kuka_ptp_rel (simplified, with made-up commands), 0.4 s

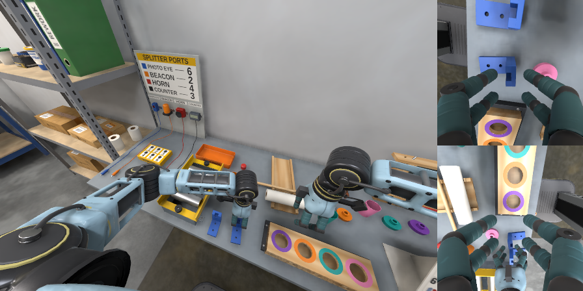R joints 103 46 -105 119 -85 81 69, 401 -138 253, 0 0 -100, -100 -5 0, 34, tips 18 -25 131, 19 25 131, -19 25 131, -19 -25 131. L joints 53 26 -79 103 -123 92 82, 393 45 102, 0 0 -100, 99 16 0, 33, tips 18 25 131, 19 -24 131, -19 -25 131, -19 25 131. Torso joints 752. Base. Head 22 41. Camera 132 30 700, 70 28 -66, 37 -93 0

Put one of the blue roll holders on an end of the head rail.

R: GRIP(33.9)
L: PTP_REL {A1 -0.54, A2 -0.42, A3 -0.54, A4 -1.45, A5 -0.73, A6 -1.16, A7 -0.58}
L: GRIP(33.8)
